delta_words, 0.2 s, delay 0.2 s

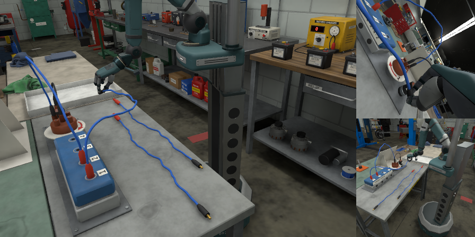R -379 416 1149, -44 89 6, -71 -32 -63, 4, tips 14 29 124, 17 50 125, 6 45 63. Base. Camera 1414, -2 45 89, 100 5 0

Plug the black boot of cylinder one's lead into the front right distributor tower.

R right 7 up 26 near 2 tipnear 13 cw 10 tipright 7 close 4t506521494i503481491m500500500 B500500500
